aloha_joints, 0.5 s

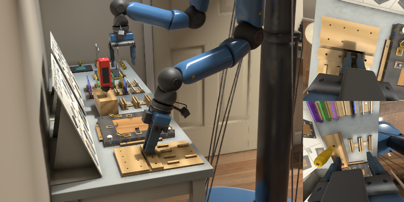R joints -8 8 100 0 -108 89, 478 -158 185, 0 0 -100, -99 -16 0, 76. L joints 24 -6 86 6 -60 -18, 431 345 31, 34 5 -94, 13 -99 0, 16. Torso joints 815. Base. Camera 525 1508 585, -9 -94 -33, -99 11 -5
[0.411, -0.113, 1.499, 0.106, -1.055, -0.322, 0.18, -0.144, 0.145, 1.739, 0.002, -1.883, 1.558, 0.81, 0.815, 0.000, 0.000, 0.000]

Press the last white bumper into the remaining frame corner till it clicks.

[0.323, -0.132, 1.629, 0.070, -1.157, -0.215, 0.00, -0.143, 0.146, 1.737, 0.002, -1.883, 1.557, 0.81, 0.815, 0.000, 0.000, 0.000]
